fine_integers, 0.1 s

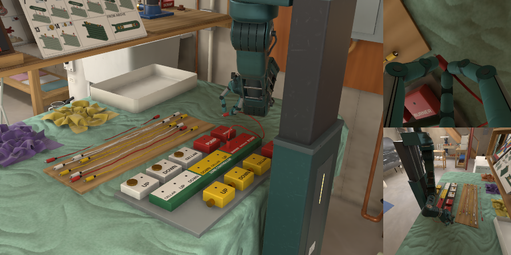R 352 -377 863, 29 12 -95, -87 -39 -31, 12, tips 0 -23 153, 8 5 150, -9 5 150. Base. Camera -490 1075 1549, 53 -74 -42, -81 -59 2
35240,-37690,86317,-24054,15567,-2567,1220,0,-2336,15259,838,484,14975,-880,508,14977,0,0,0

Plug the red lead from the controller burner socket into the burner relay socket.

35241,-37704,86606,-24049,15565,-2586,0,0,-2340,15255,-358,-214,14191,482,-270,14115,2,0,0
